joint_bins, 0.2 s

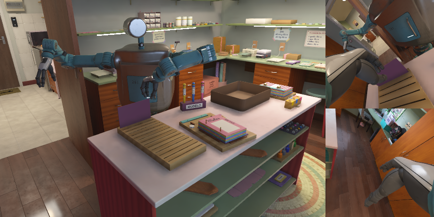R joints -38 83 81 114 87 -84 16, 432 -477 1049, 0 0 -100, 100 0 0, 96, tips 15 -12 123, 21 106 124, 4 106 125. L joints 124 40 -112 88 -24 75 94, 463 123 998, -11 -17 -98, 49 85 -20, 18, tips 15 -30 125, 21 -63 126, 4 -63 126. Torso joints 215. Base. Camera 1562 395 1385, -91 -17 -38, -17 99 -3

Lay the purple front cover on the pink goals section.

128 128 128 128 128 128 128 255 128 128 128 128 128 128 128 128 128 127 97 132 119 122 127 130 47 128 128 128 128 128 128 128 128 128 128 128 128 128
